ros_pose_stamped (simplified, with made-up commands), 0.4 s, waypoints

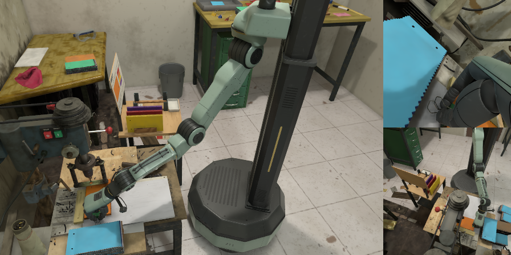R 598 520 475, 14 -5 -99, 89 44 10, 0, tips 20 42 149, 22 64 150, 8 53 77, -13 50 69. Base. Camera 60 1142 1561, 16 -77 -62, -97 -23 3
pose: {position: {x: 0.5975, y: 0.5200, z: 0.4748}, orientation: {x: 0.531, y: 0.844, z: 0.016, w: 0.072}}
gripper: {position: 0.0000}
thumb: {thumb_x: 0.0196, thumb_y: 0.0418, thumb_z: 0.1489}
index: {index_x: 0.0221, index_y: 0.0643, index_z: 0.1501}
middle: {middle_x: 0.0082, middle_y: 0.0530, middle_z: 0.0772}
ring: {ring_x: -0.0132, ring_y: 0.0499, ring_z: 0.0693}
base: {forward: 0.0000, left: 0.0000, turn_left: 0.000}

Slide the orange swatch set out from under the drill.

pose: {position: {x: 0.5975, y: 0.5200, z: 0.4749}, orientation: {x: 0.530, y: 0.845, z: 0.016, w: 0.072}}
gripper: {position: 0.0004}
thumb: {thumb_x: 0.0196, thumb_y: 0.0498, thumb_z: 0.1469}
index: {index_x: 0.0231, index_y: 0.0563, index_z: 0.1471}
middle: {middle_x: 0.0082, middle_y: 0.0542, middle_z: 0.0758}
ring: {ring_x: -0.0142, ring_y: 0.0509, ring_z: 0.0673}
